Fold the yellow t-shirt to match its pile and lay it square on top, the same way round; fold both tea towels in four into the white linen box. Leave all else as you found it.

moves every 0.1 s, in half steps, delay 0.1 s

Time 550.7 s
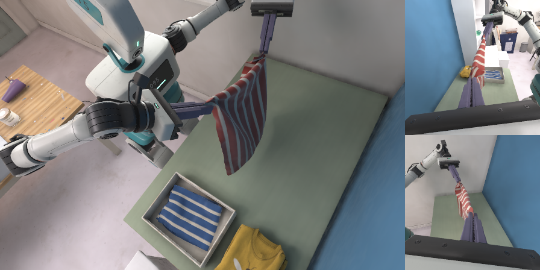C559 R475630343568560543553500415002e358616311 L518642400473541413405500530002e500659509

R464514515499506502500e471516491 L469510518500494500500
R466516514497506503500e473518490 L469510518500494500500
R466516514497504505500e477518489 L469510518500492500500
R466516514499504504500e479518491 L469510518500492500500
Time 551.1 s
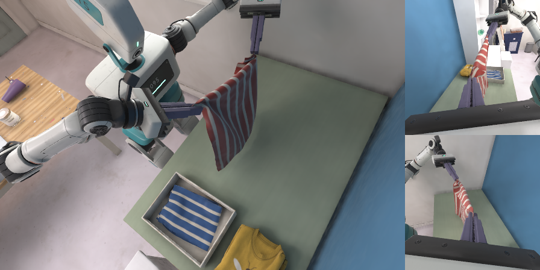C559 R468633346568562538549500413002e352619309 L511644404478541411403500524002e494660518

R474514510499504502500e482516492 L475508514
R481510507499502502500e488512495 L483506508500498500500
R490506502e495506497 L493504504
Re500502498
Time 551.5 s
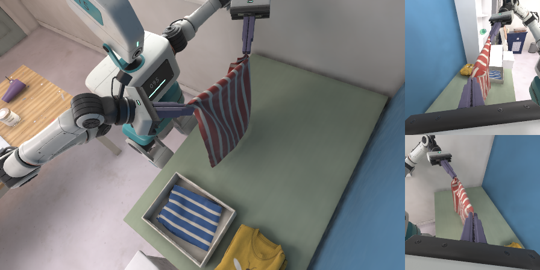C559 R462636348568564536547500411002e349622308 L506646406481541411402500521002e490661522

hold
R500500500
R500500500500502500500 L500500500500498500500
hold
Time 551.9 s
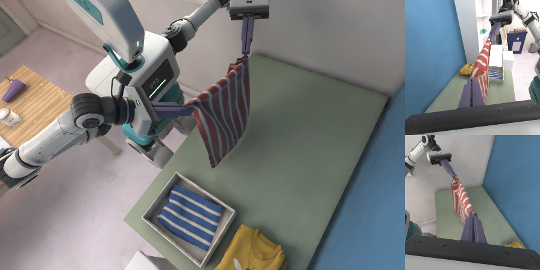C559 R462636348568564536547500412002e349622308 L506646406481541411402500521002e490661522

hold
hold
hold
hold
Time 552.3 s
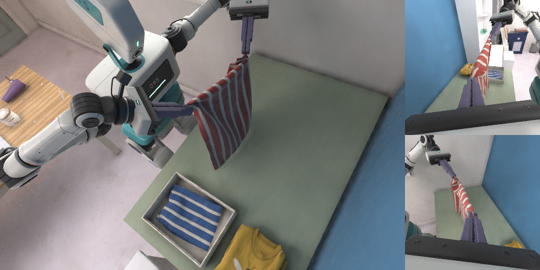C559 R462636348568564535546500411002e349622308 L506646406482541410402500520002e490661522

hold
hold
hold
hold
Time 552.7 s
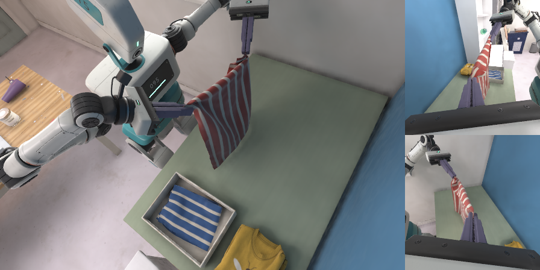C559 R462636348568564535546500411002e349622308 L506646406482541410402500520002e490661522

hold
hold
hold
hold
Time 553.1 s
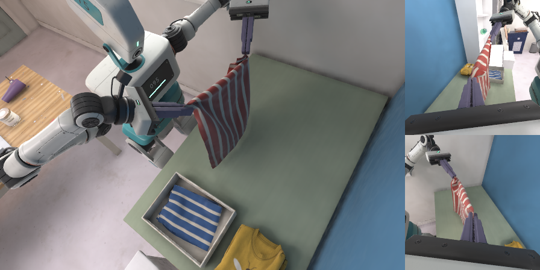C559 R462636348568564535546500411002e349622308 L506646406482541410402500520002e490661522

hold
hold
hold
hold
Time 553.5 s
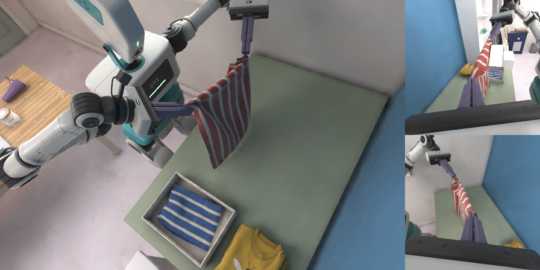C559 R462636348568564535546500411002e349622308 L506646406482541410402500520002e490661522

hold
hold
hold
hold
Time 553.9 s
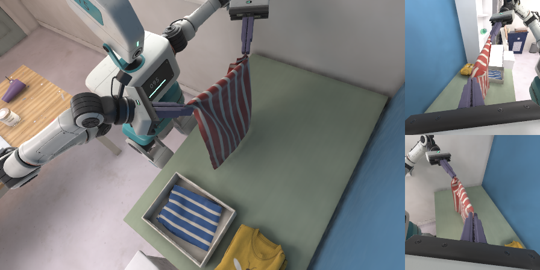C559 R462636348568564535546500411002e349622308 L506646406482541410402500520002e490661522

hold
hold
hold
hold
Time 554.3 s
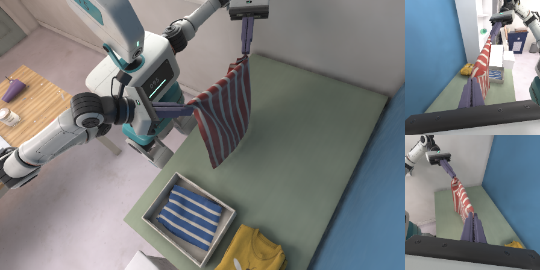C559 R462636348568564535546500411002e349622308 L506646406482541410402500520002e490661522

hold
hold
R509508494 L509510496
R517518486500502500500 L518520489
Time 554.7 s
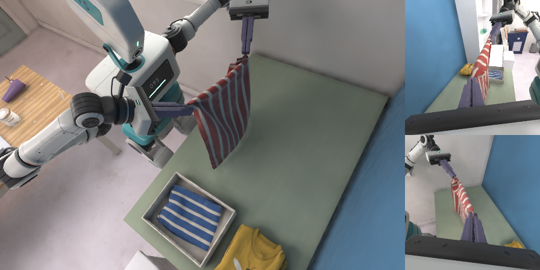C559 R462636348568564535546500411002e349622308 L506646406482541410402500520002e490661522

R527530477502504500500 L527530483499500502500
R534538471501506498500 L532536478
R538540468500508498500 L535540475
R538540470500508498500 L537540475498498499500
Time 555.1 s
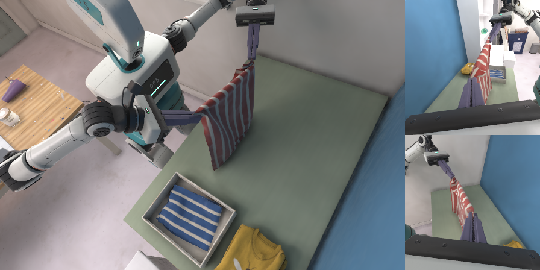C559 R469643342570564533543500410002e352624306 L512653402481540410402499521002e492662519

R538540470501506498500 L537540475
R538540470501506498500 L537540473498498500500
R538540470501506496500e517504496 L537540473498496500500
R538538470501506496500e517504496 L537538473
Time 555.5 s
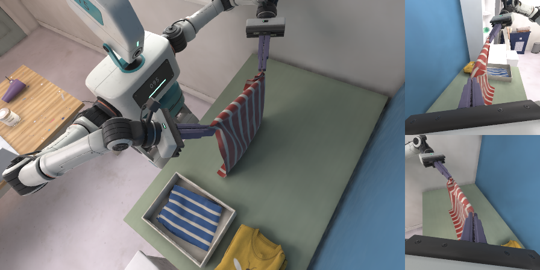C559 R478652336572562531539501408002e357626304 L520662396481538409402500520002e495664516

R538538470501508498500 L537538475498496500500
R540540470501508498500 L537538473498496500500e512504481
R540540470499506496500 L537538473498496500500e516504480
R538538470499506496500 L537538473498496500500e517508477
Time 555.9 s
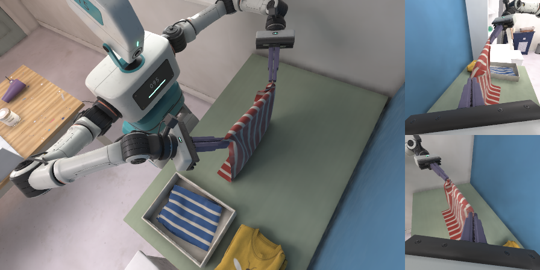C559 R486661330574561528535501406002e362628302 L528670390483537409402500518002e499665511

R536540471501506498500 L537540473498496500500e515512476
R538540470501506498500 L537540473498496499500e515510476
R538540470501506496500 L537540473498494499500
R537540473501508496500 L537540473498494500500
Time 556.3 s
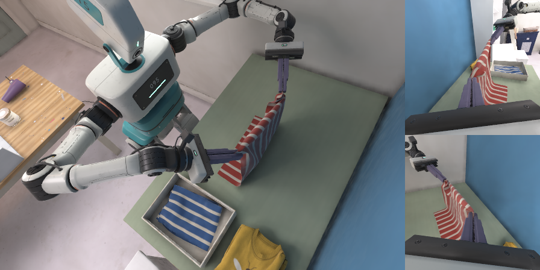C559 R495670323577559525531500405002e369631301 L537679384486535408401500516002e503668505

R537540473501508496500 L537540473498494500500
R536540471499506496500 L535542473498494500500
R537542473499506496500 L535542473498494500500
R537542473501508496500 L537542473498494500500
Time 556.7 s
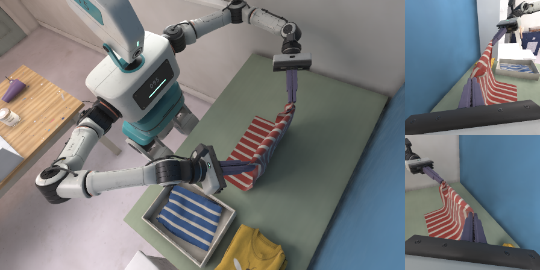C559 R503679317579557522527500404002e376636299 L545689378489534407401500512002e506672499

R537542473501508496500 L537542473498494499500
R536542471501506496500 L537542473498494499500
R536542471501506498500 L537542475498492500500
R535542473501506498500 L535542475498494500500
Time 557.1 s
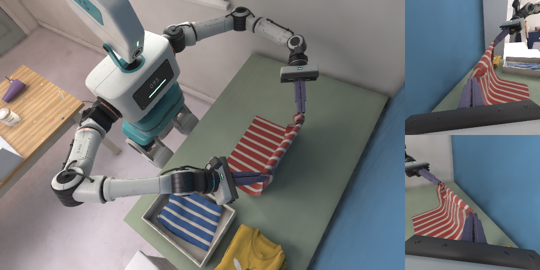C559 R511689311582554519522500402002e383642299 L553698372492532406400500508002e508677491

R528534479499506496500 L528534479498496500500e503530468
R519524485 L519524485498496500500e501528477
R508512492 L509512494
R503502497500502500500
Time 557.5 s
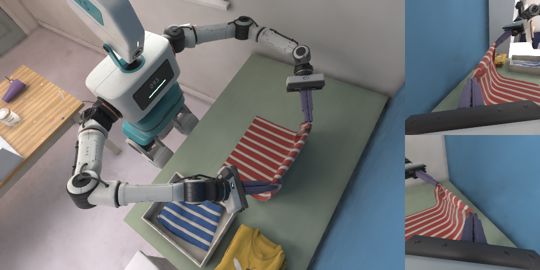C559 R517696307583553516519500402002e387646299 L558705368495531405400499505002e509682485

L500500500
hold
hold
hold
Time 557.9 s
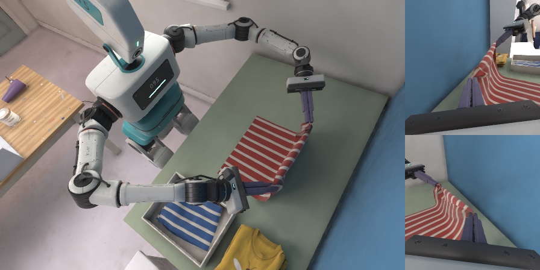C559 R517696307583553516518500402002e387646299 L558705368495531405400500505002e509682485

hold
hold
hold
hold
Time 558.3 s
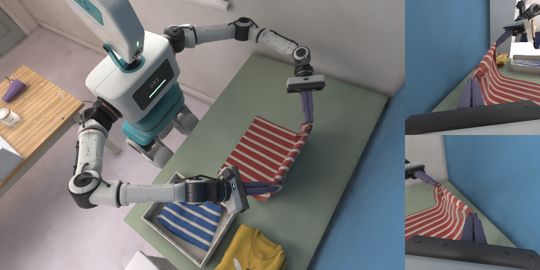C559 R517696307583553516518500402002e387646299 L558705368495531405400500505002e509682485

R491508506 L497510505502502500500
R483518514500500502500 L492522510502506500500
R475528523499500506500 L485532516502510500500
R466536531498500509500 L478538520504514499500
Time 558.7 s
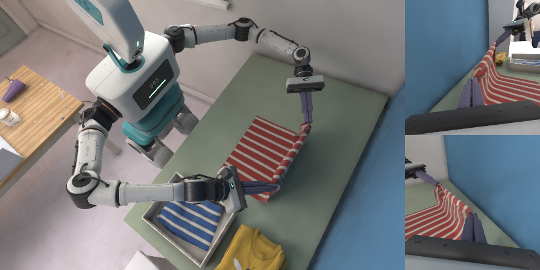C559 R515699309583554516518500402002e385644299 L557708369492532406400500508002e508684485

R462538532496498507500 L475536523504518493500
R460534532495496505500 L473534525501520485500
R459532533495494505500 L473530525499522480500
R457530533493492506500 L471528525499522478500
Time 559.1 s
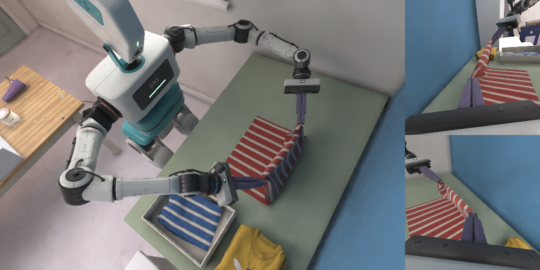C559 R506707316580558515520498402002e383638300 L551716374482534408403507522002e507687486

R459530533493492506500 L469526526498522476500
R460528532493492506500 L469524526497522478500
R473522523495494503500 L478516518498516484500
R484514512497498503500 L488510509500506492500
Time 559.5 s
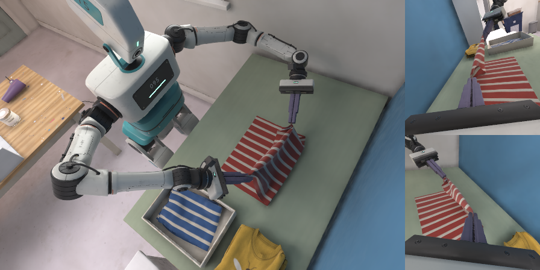C559 R497713323577562517526494404002e382632303 L545722380473537411410524537002e506689489

R488510509497498503500 L491506506501502494500
R488510509e504488507 L492506508499502494500
R490508509498500500500e498500500 L492506508499502494500
R490510511498498500500e489518488 L491506506499502494500
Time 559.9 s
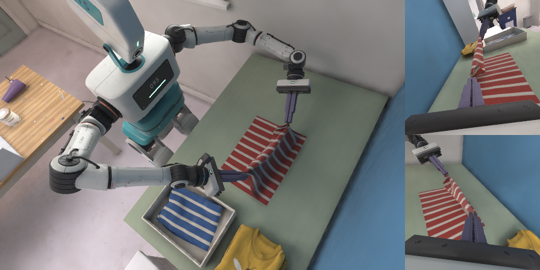C559 R494715325576563517528492404002e382629304 L543723382473538411412529539002e505689492

R488510511496498501500e480532478 L493506506499502494500
R480514513494498501500e470552468 L488510511500504490500
R470526522493498504500e462570464 L478518520498504482500
R463534525490496502500e463576468 L471522524497504478500
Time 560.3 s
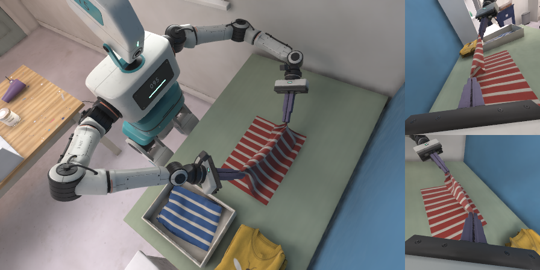C559 R491718328574565515529489405002e376640298 L540725384474539412415535540002e503689496

R461536528490496502500 L469522526497506478500
R464536529488496503500 L471524524497504478500
R464540529487496505500 L473526523495502481500
R465542527487496505500 L473526523496502483500
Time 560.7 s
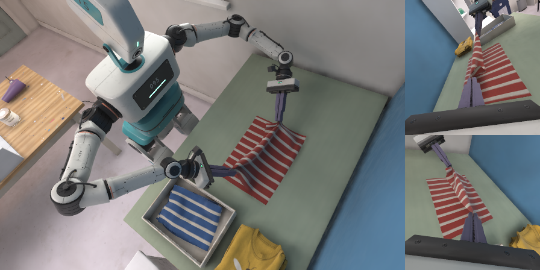C559 R482727334572568512532482407002e372651294 L533731389479541411424550541002e498689505

R467546524487496505500e498542492 L473526523496502484500e483490533
R470542522489496507500e503536495 L476522518497500486500
R477532516491496504500 L483518514498500490500
R486520512495496503500 L488512509501502494500
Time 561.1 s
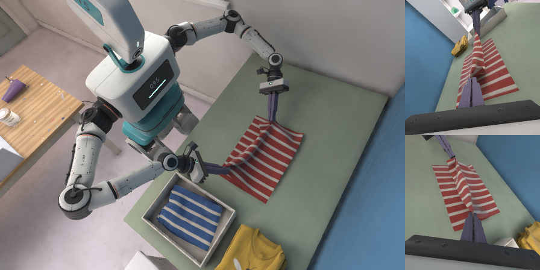C559 R475736339569572507535475410002e372658293 L528736393483541410430559540002e495687512

R495510505
R498504500498500500500 L498500500500500498500
L500500500
R500498500
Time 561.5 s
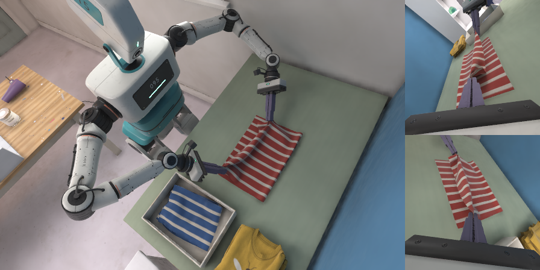C559 R474738340569572506537473411002e373659293 L527737394484541410432561540002e495687512

hold
hold
hold
hold
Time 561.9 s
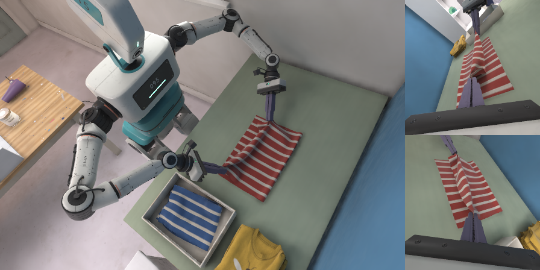C559 R474738340569572506536473411002e373659293 L527737394484541410432561540002e495687512

R500500500498498499500 L498500500499504496500
R498500500493496498500 L499500502500508492500
R495502503487494497500 L497502503501514487500
R495502505485494496500e500518498 L495500503500518484500
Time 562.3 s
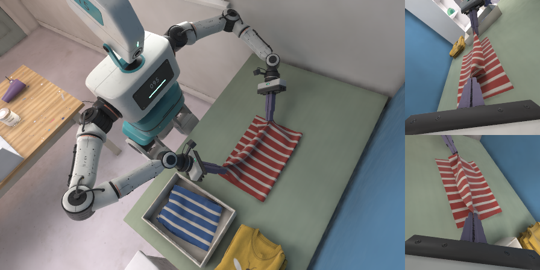C559 R474738340569572505538470413002e373660293 L527737395482542411436564543002e495687511

R495502503483492496500 L495500503500520482500
R494500501483492496500e498518499 L495500503502520481500
R495500503482492494500 L495502503502520481500
R495502503484492494500 L493504504502520483500
